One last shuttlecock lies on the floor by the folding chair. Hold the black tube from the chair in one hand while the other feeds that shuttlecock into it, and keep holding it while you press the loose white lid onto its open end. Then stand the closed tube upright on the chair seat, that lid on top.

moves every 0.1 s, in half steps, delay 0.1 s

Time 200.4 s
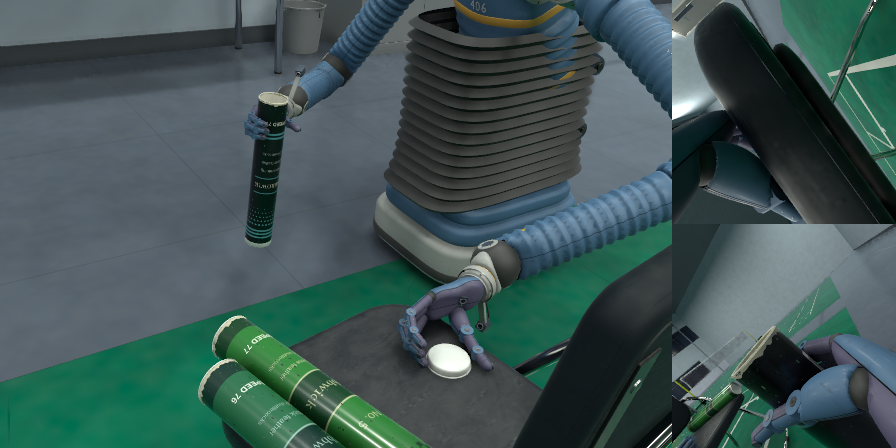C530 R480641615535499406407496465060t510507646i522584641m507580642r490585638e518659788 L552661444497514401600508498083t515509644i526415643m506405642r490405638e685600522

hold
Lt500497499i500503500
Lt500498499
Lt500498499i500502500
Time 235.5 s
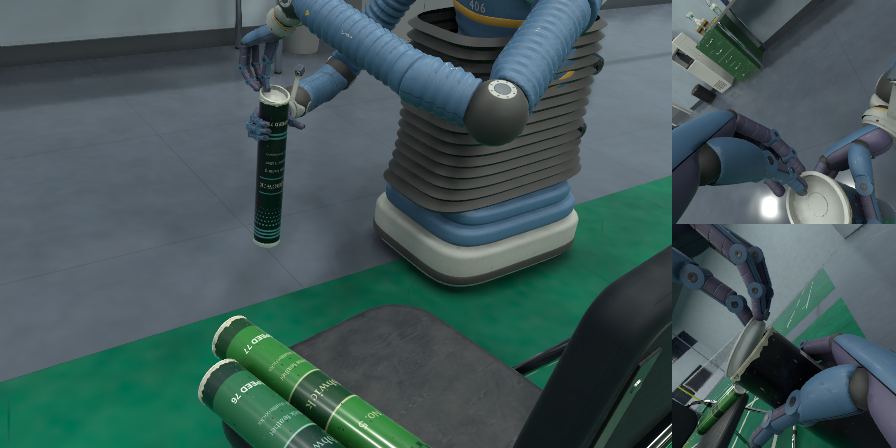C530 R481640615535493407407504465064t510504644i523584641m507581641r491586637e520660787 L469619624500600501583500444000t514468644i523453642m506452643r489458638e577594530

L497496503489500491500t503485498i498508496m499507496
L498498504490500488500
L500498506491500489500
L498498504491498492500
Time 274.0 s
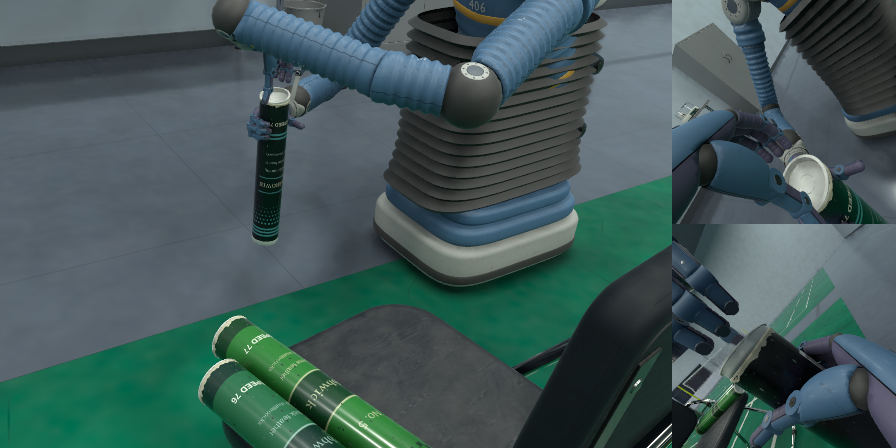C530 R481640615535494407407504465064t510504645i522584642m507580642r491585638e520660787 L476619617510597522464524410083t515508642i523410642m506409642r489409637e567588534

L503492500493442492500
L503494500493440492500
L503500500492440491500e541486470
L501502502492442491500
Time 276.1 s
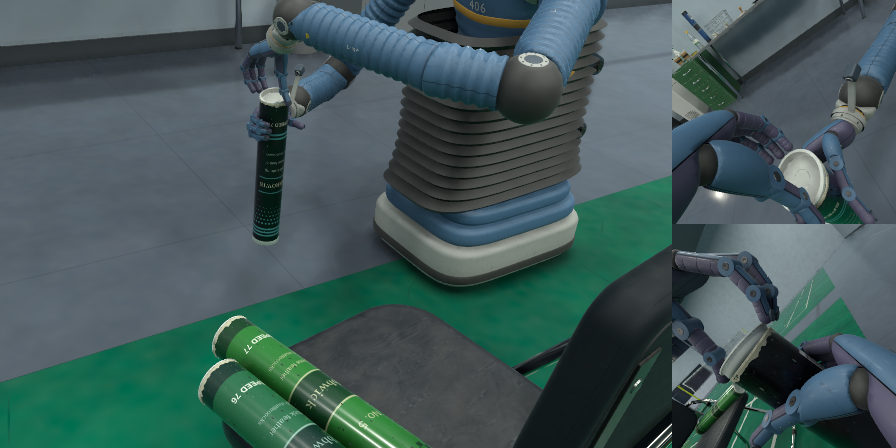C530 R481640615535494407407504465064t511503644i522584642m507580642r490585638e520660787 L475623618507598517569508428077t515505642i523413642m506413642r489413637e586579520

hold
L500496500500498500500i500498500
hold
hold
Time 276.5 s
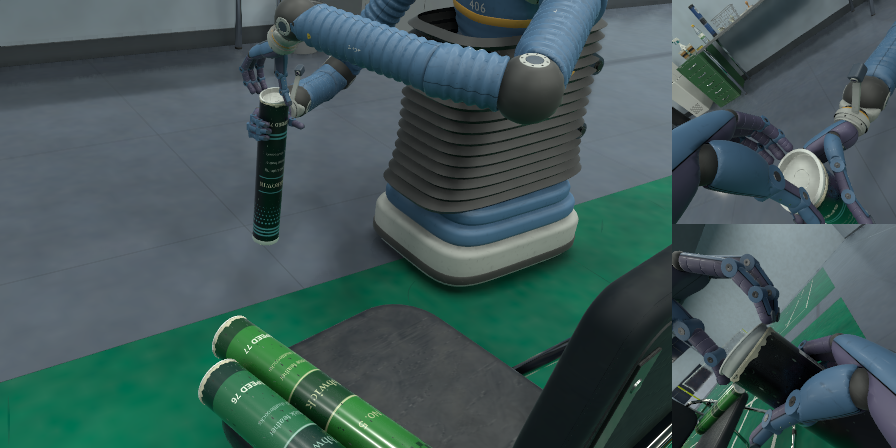C530 R481640615535494407407504465063t511504645i523584642m507580642r490585638e520660787 L475623618507598518572508431074t515504642i523414642m506414642r489413637e586579520

hold
Rt500510501 Lt500497501i500504500m500504500r500503500
Lt500495501i500505500m500505500r500505500
Li500505500r500505500
Lt500497501i500501500m500499500r500505500
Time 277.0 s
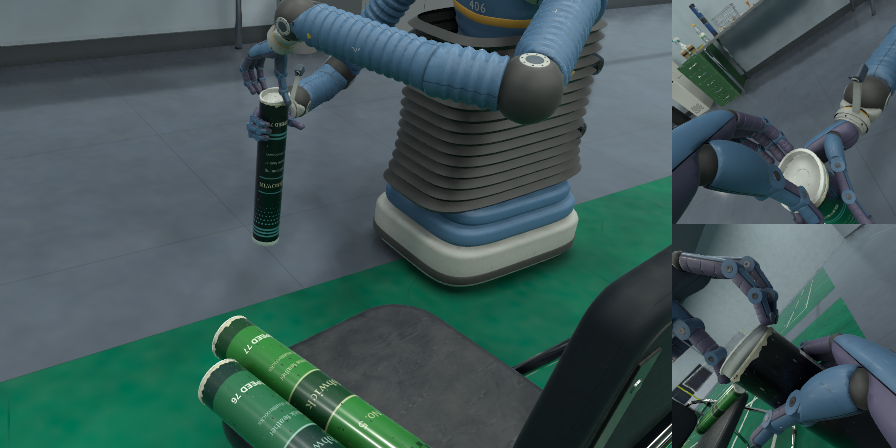C530 R481640615535494407407504465063t510504645i523584642m507580642r490585638e520660787 L475623618507598518572508431069t515502642i523417642m506418642r489417637e586579520

Lt500494502i500502500m500500499
Lt500493502i500503500m500501499
L501498502t500490502i500506500m500504500r500502500
Lt500490502i499507499e498500501
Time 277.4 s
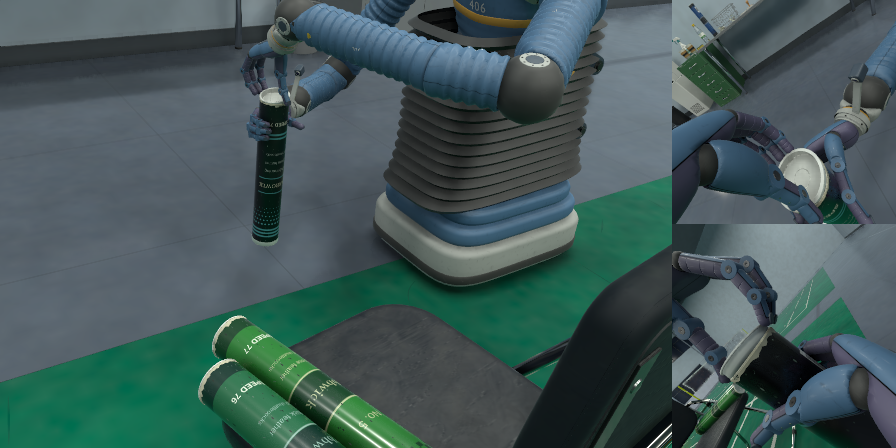C530 R481640615535494407407504465063t510504645i523584642m507580642r490585638e520660787 L475623618507598518572508431068t515500643i523417642m506417642r490420637e586579520

Lt500489502m500504500r500502500
Lt501487502i499508499
Lt501486502m500504499
Lr500501500
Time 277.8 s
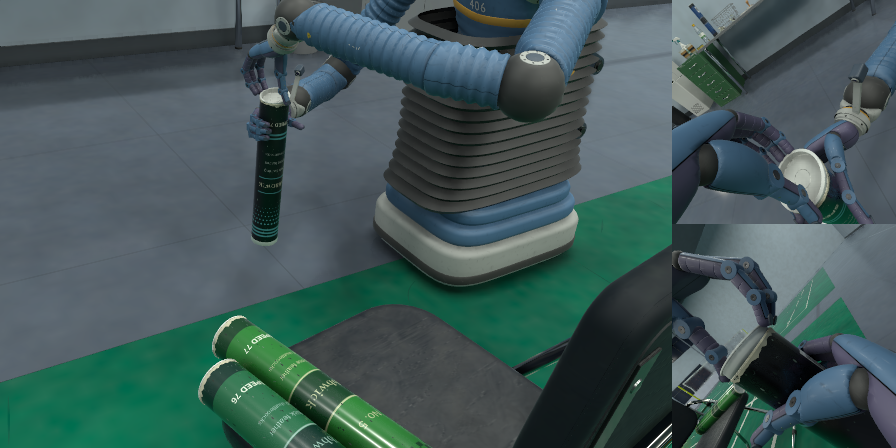C530 R481641615535494407407504465063t510504645i523584642m507580642r490585638e520660787 L475623618507598518572508431066t515500643i523419642m506419642r490423637e586578520

Lt501488502
Lt501490502i500506499m500503499
Lt501492502i500505499
Rt503510501r501499499 Lt501493502
Lm500502500
Lt501490502i499506500m500502500
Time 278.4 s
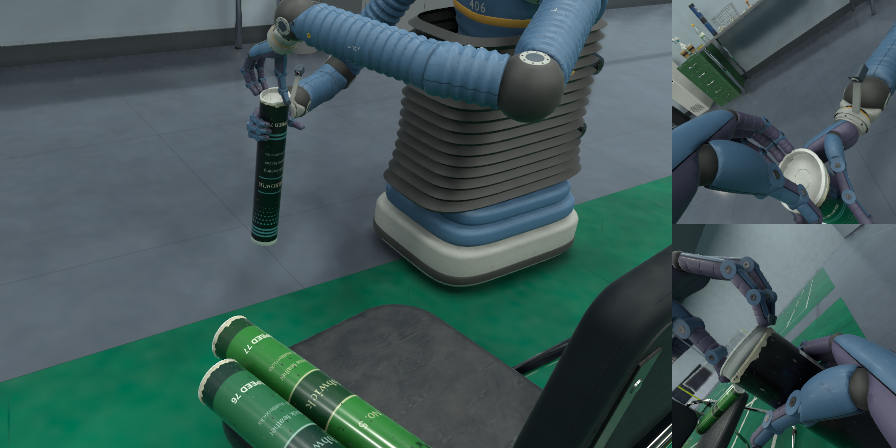C530 R481640615535493407407504465064t510504644i523584642m507580642r491585638e520660787 L475623618507598518572508431066t515500643i523419642m506419642r490423637e586578520

Lt501487503i499507500m500503500
Lt501486502
L501496502i499508499m500504500
Lt501487502m500504499
L501494502498500504500t501490502i499507499
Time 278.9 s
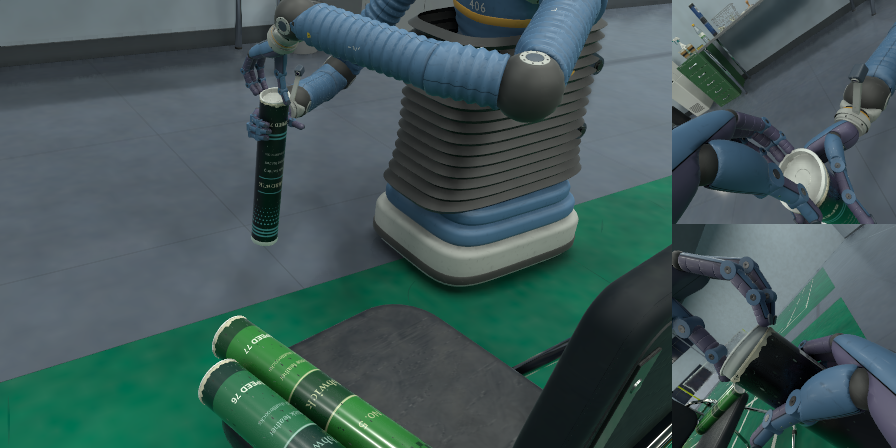C530 R481641615535493407407504465064t510504644i523584642m507581642r491585637e520660787 L475623618507598518572508431065t515499643i523418642m506419642r490423637e586578520

L503492503495500507500t501493502i500505499m500503499
L504490502491498508500t501494501i500504499
L505490503488498510500t501495502m501502500
L504490505486498512500t501495501
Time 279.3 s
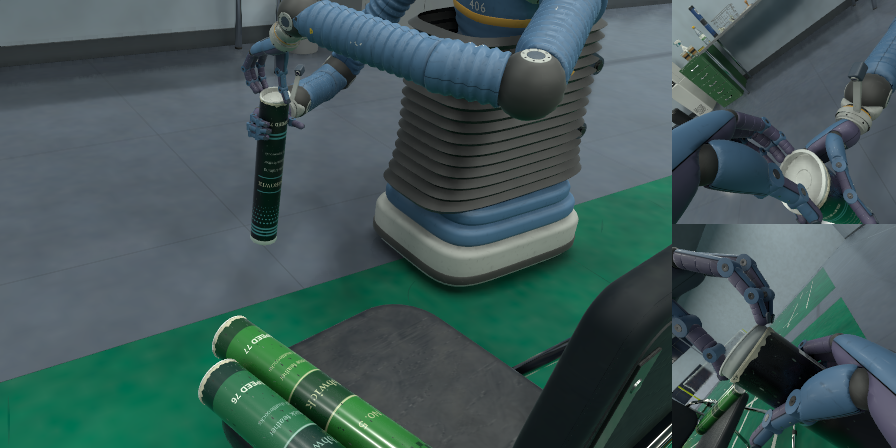C530 R481640615535494407407504465064t511504644i523584642m507581642r491585637e520660787 L475622618504599514572507431064t515499643i523419642m505419642r490423637e586577520

L504492505488498510500t501497501i500502500m500501500
L503492503491500508500t501496501
L501494502494500505500t500498501
Lt500497500i500502500m500501500r500502500
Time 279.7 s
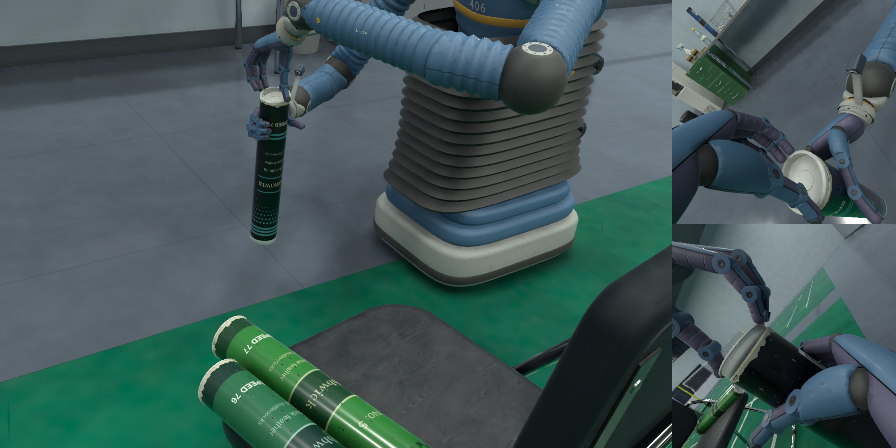C530 R481640615535494407407504465064t511503644i523584642m507581642r491585637e520660787 L475621618497600506572506431062t515498643i523420642m506420642r490423637e586574519

L503496500t499499500
hold
Lt500499500m500501500r500502500
Lt500501500i500501500m501500500r500500501
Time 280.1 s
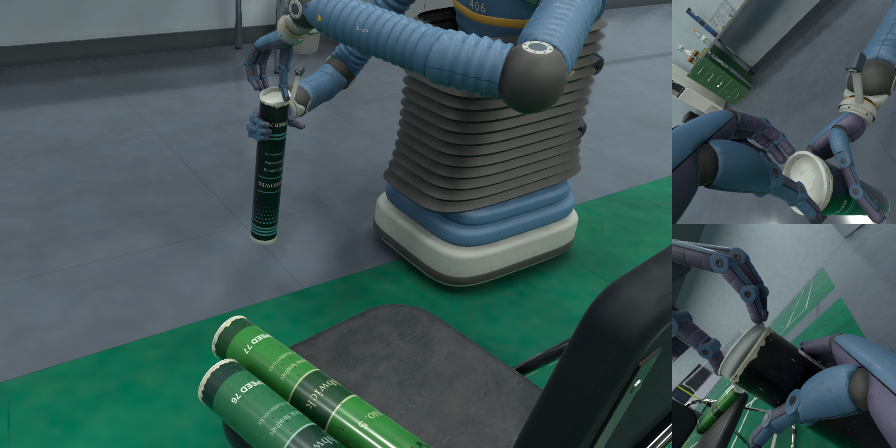C530 R481640615535494407407504465064t511503644i523584642m507581642r491585637e520660787 L475620618496600504572506431060t515496644i523421642m506421642r490425637e586574519

L501494502t500504499i500496500m500496500r500494501
L503490500500498500500t500509498i500492500m500491500r500487500
L504488499500496500500t500509498i500491500m500490500r500486499e500492497
L505490496502492499500
L506492498503486500500
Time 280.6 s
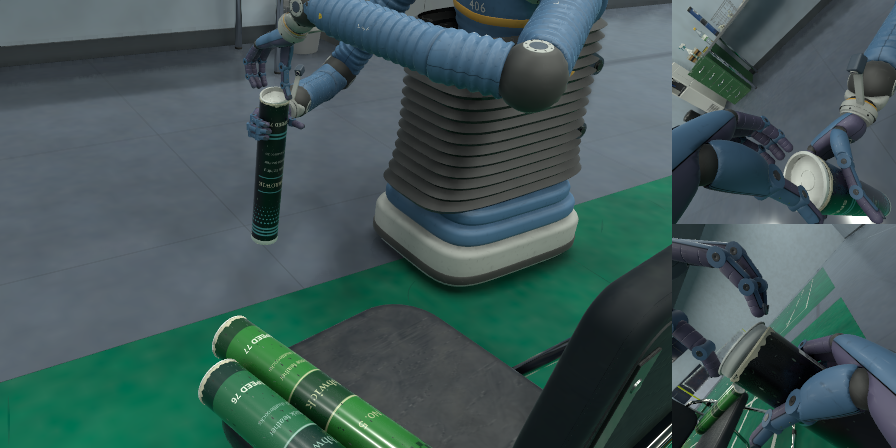C530 R481640615535494407407504465064t511504644i523584642m507581642r491585637e520660787 L476619618496600504573506432075t515503642i523413642m506413642r490414638e586573519

L507494496503482500500
L507496496503480500500
L507498496503478500500
L510498497503478500500
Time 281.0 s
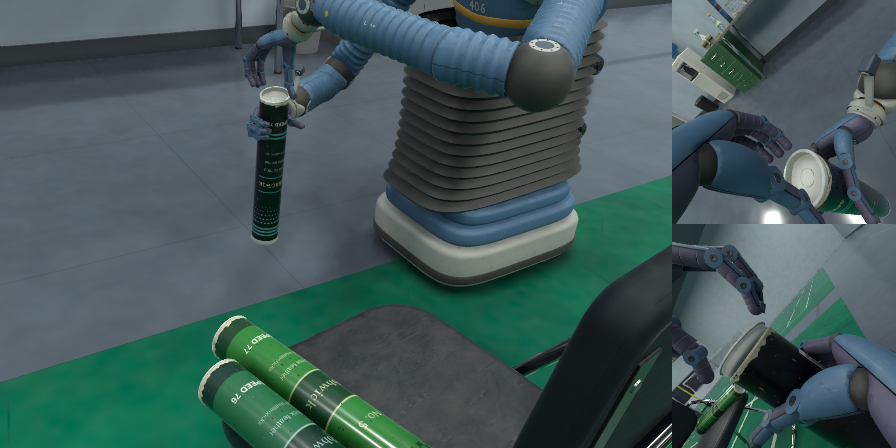C530 R481640615535494407407504465064t511504644i523584642m507581642r491585637e520660787 L477619617495600506581507442080t515506642i523411642m506411642r490410637e588573518

L509498495502480499500
L507500496500482500500
L507502499501486502500
L506504500501490502500
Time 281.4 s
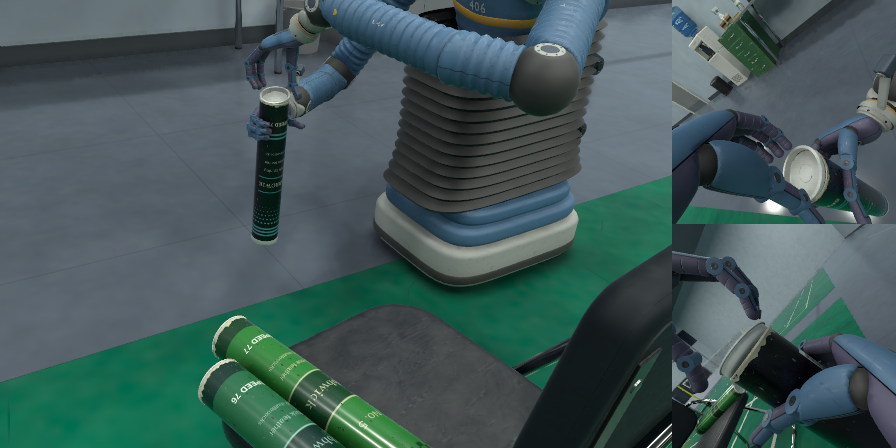C530 R481640615535494407407504465064t511504644i523584642m507581642r491585637e520660787 L478619616495600507589508455080t515506642i523411642m506411642r490410637e590574517

L503504500
L501504502500498500500
L501504502
L501502502
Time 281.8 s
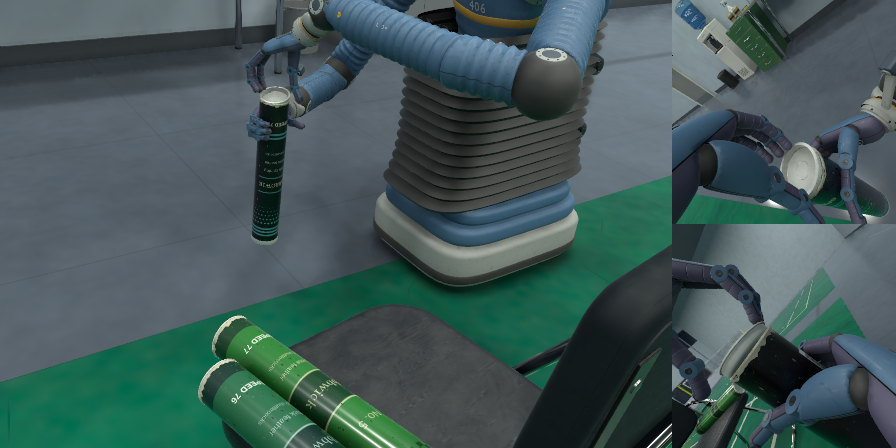C530 R481640615535494407407504465064t511503644i523584642m507581642r491585637e520660787 L479621616494600507591508459080t515506642i523411642m506411642r490410637e591576517

L503502500
hold
L501500502e498496501
L500500500i500502500e497496503
